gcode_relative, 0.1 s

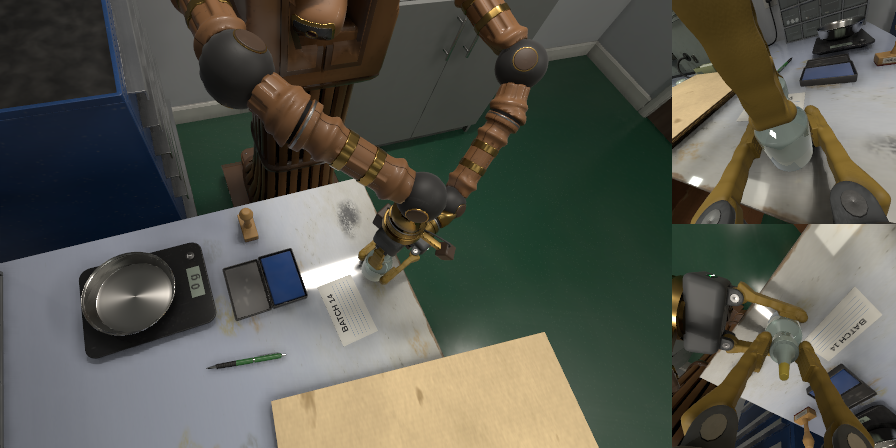R 560 -16 90, 0 0 -100, 43 -90 0, 31. L 562 -20 36, 33 -91 -24, -94 -34 0, 50. Camera 758 -288 733, -39 28 -88, 35 93 14

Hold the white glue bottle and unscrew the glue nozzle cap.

T1 G91 G1 X-1.7 Y-9.9 Z11.5 A0.0 B0.0 C-2.3 S20.1
T2 G91 G1 X-0.1 Y0.1 Z0.4 A0.0 B0.0 C0.0 S40.2
